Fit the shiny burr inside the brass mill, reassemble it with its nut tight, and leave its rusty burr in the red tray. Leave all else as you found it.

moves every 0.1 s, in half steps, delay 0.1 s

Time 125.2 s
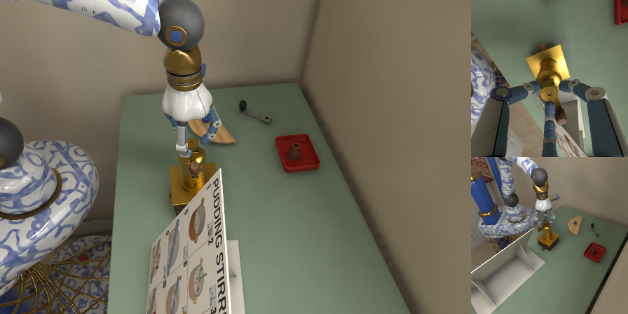C549 R483627364501600500592499462036t500474646i523513646m478513646e404549366

R500500500500384500500
R500500500498384501500
R500500500498382501500
R500500500498382501500
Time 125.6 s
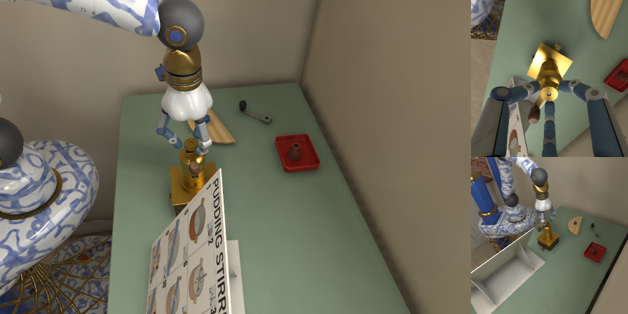C549 R483627364501600500594499535036t500474646i523513646m478513646e404549366

R500500500500382500500
R500500500500384500500
R500500500498384501500
R500500500498384501500
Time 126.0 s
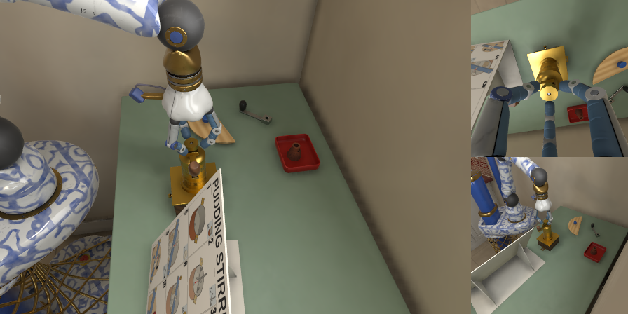C549 R483627364501600500534500594036t500474646i523513646m478513646e404549365

R500500500500384500500
R500500500500382500500
R500498500500382500500
R500498500498398501500t500504500i496498500m504497500
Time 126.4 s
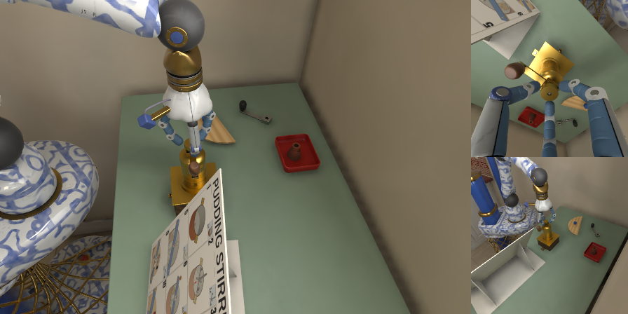C549 R483627364500600501443500582036t500474646i523513646m478513646e404549364

R500500500500420500500
R500500500500450500500t500504500
Rt500504500i496498500m504498500
R500500500500496500500t500504500i496498500m504498500
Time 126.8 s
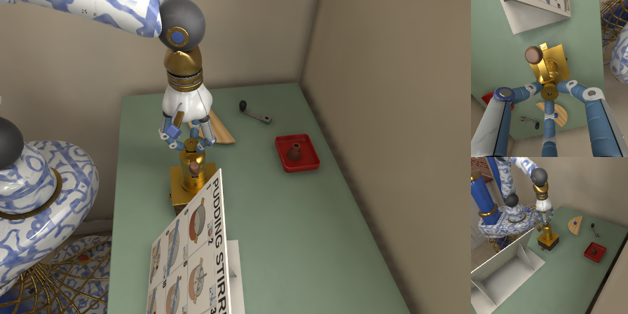C549 R483627364500600500421500561027t500479647i519511647m482510647e404549364

Rt500499500i496498500m500501500
R500500500500516500500t500503499i496497498m505497498
R500500500500540500500t500509496i490494494m511493494
R500500500500570500500t500513494i485492491m516491491
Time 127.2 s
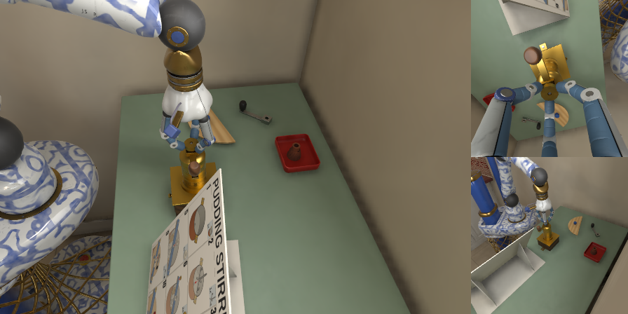C549 R483627364500600500429500571025t500479647i518510646m483510646e404549364

R500500500500598500500t500510496i488494494m512493494
R500500500500614500500t500510496i487494494m512493494
R500500500500618500500t500511495i486493493m513492493
R500500500500618500500t500513494i484492492m515491492
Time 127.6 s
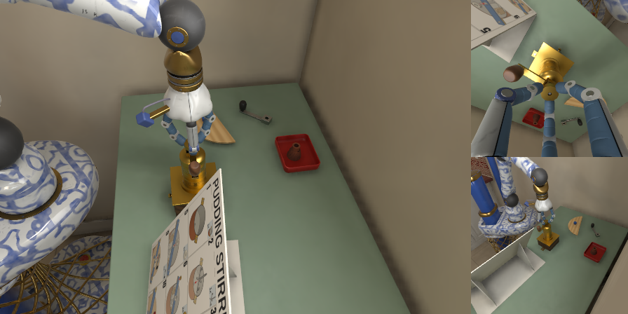C549 R484627364500600500499500600023t500480646i518510646m484510646e404549365

R498500501500618500500i483491491m516490491
R498500501502620499500
R501498502502618499500
R501498502500618500500
